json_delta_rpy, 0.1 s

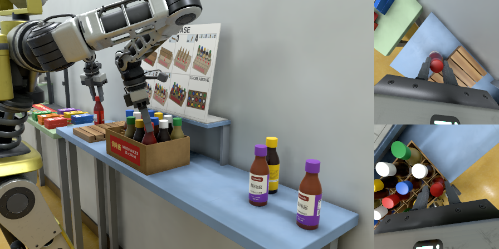R 335 -158 145, 23 -14 -96, -50 -87 0, 40. L 458 476 139, 23 13 -97, 49 -87 0, 29. Base. Camera -213 -1031 390, 61 76 -23, 78 -62 0

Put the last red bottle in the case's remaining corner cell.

{"right": {"grip": 0.38}, "left": {"grip": 0.00}}
